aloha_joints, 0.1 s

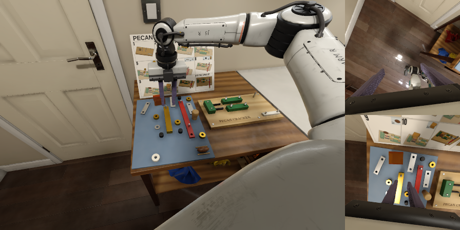R joints 108 40 -108 86 -76 85 -115, 520 -234 79, 0 0 -100, -37 -93 0, 34. L joints 146 73 -123 117 113 -102 62, 347 350 190, 0 0 -100, 33 -94 0, 128. Torso joints 318. Base. Head -29 46. Camera 140 -39 438, 61 -34 -72, -49 -87 0
[2.557, 1.272, -2.141, 2.047, 1.978, -1.787, 1.080, 1.00, 1.878, 0.693, -1.886, 1.500, -1.327, 1.480, -2.006, 0.26, 0.318, 0.000, 0.000, 0.000, -0.515, 0.801]

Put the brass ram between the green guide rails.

[2.557, 1.273, -2.141, 2.047, 1.979, -1.787, 1.081, 1.00, 1.857, 0.670, -1.887, 1.482, -1.334, 1.463, -2.004, 0.26, 0.318, 0.000, 0.000, 0.000, -0.514, 0.801]
